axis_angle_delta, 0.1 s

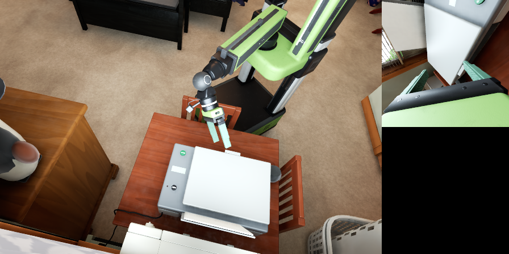R 589 362 253, 5 76 -64, -14 -63 -76, 105. Camera 983 625 1053, -34 -41 -85, -84 54 8

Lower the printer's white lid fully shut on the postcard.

position: -1.1 -1.3 3.7; rotation: 0.86 -0.27 0.43 11.7; gripper: 11.0
